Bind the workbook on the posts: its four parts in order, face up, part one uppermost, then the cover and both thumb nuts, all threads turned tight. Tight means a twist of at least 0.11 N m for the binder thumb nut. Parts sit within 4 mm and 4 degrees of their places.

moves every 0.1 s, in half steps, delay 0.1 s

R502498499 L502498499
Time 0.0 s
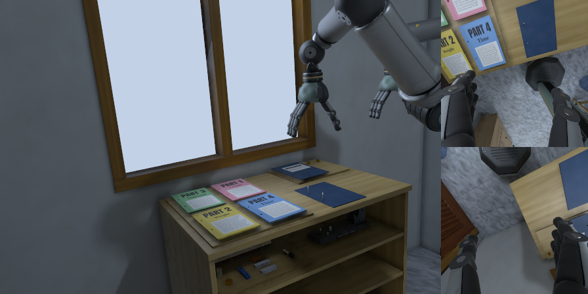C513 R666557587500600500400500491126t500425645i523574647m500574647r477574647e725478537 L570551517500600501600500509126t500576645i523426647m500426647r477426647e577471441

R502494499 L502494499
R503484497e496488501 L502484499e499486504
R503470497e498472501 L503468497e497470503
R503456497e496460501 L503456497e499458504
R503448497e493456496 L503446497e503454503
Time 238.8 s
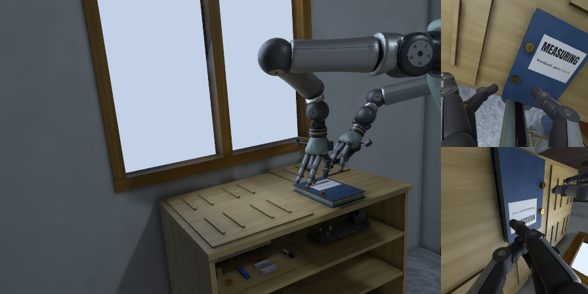C513 R610602577442577473431436467000t500526636i523501653m500534656r477508654e721527570 L578597541500600501574500567057t500538645i523400631m500463647r477400631e540490489

R537468500i500504501m500488498 L453450497i500498498
R520482497 L464462496
L476474497502500501500i500497498
Rm500488499 L488488497
Li500499499
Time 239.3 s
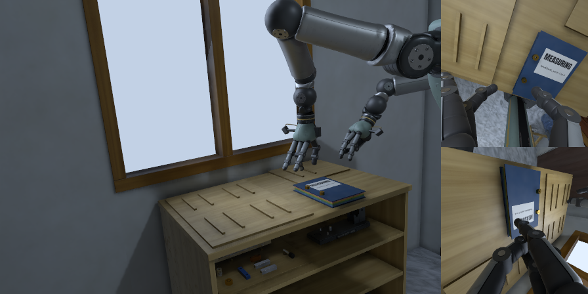C513 R619594577442577473431436467000t500527635i523509655m500534655r477509655e731524573 L568586540500600501574500567059t500539645i523399631m500463647r477397629e545470484

L502498499
Rm500488500 L502498499
Rt500505495
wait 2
L503500497
hold
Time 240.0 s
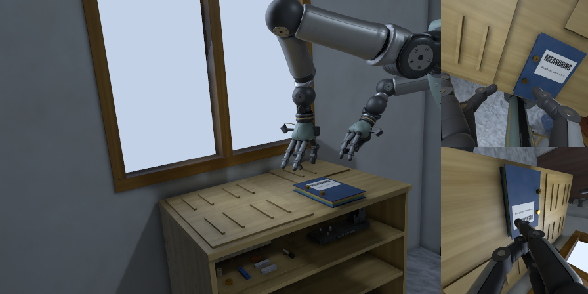C513 R619595577442577473431436467000t500526635i523509655m500534656r477509655e731524573 L568585540500600501574499567059t500539645i523398629m500463647r477397629e546470483

L503498497
R502498499t500505496
hold
Rm500488499
hold
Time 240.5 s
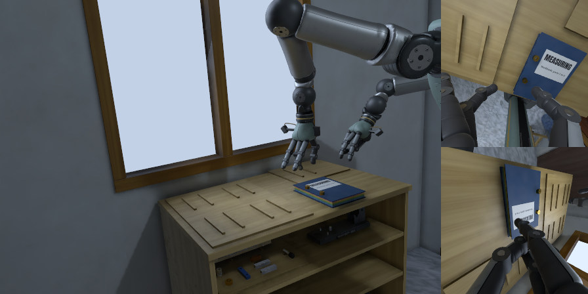C513 R619595577442577473431436467000t500526635i523509655m500534656r477509655e731524573 L568585540500600501574499567059t500539645i523398629m500463647r477397629e546470483

hold
Rt500506496
hold
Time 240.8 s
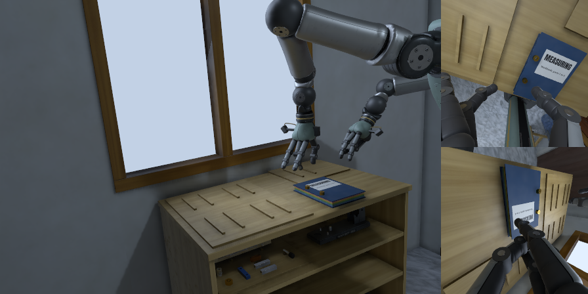C513 R619595577442577473431436467000t500526636i523509655m500534655r477509655e731524573 L568585540500600501574499567059t500539645i523398629m500463647r477397629e546470483

Rt500506495
Rt500505495
Rm500488500
Rt500505495
hold
hold
hold
Rm500488499
hold
hold
hold
Rm500488499
hold
Rt500506496
Rm500488498
hold
Rm500488499
Rt500505495
hold
Rm500487500
hold
hold
hold
hold
hold
Rm500488499
hold
Rt500505496
Rm500488498
hold
Rm500488499
Rt500505495
hold
hold
hold
hold
hold
hold
Rt500505496
hold
hold
hold
hold
Rt500505495
Rm500488500
hold
hold
hold
hold
hold
Rm500488499
hold
hold
hold
Rt500506496
hold
hold
Rt500505496m500488498
Rt500505496
Rt500505495m500488499
Rm500488499
Rm500488500
Rt500505495
hold
hold
hold
hold
hold
hold
Rt500505496
Rm500488499
hold
hold
hold
hold
Rt500506496m500488498
hold
Rm500488499
Rt500505495
hold
Rm500487500
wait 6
Rm500488499
hold
Rt500505496
hold
Rm500488498
hold
Rm500488499
hold
Rt500505495
hold
Rm500488500
hold
hold
hold
hold
Rm500488499
hold
hold
Rt500506496
hold
hold
Rm500488498
Rt500505495m500488499
hold
Rm500487500
Rt500505495m500487500
hold
hold
Rm500488499
hold
hold
Rt500505496
Rm500488499
hold
Rt500506496
Rm500488498
Rm500488499
Rt500505495
hold
hold
Rt500505495m500487500
hold
hold
Rm500488499
hold
Rm500488499
Rm500488499
hold
Rt500505496
hold
hold
Rm500488498
Rt500506496
Rm500488499
Rt500505495
hold
Rm500487500
done
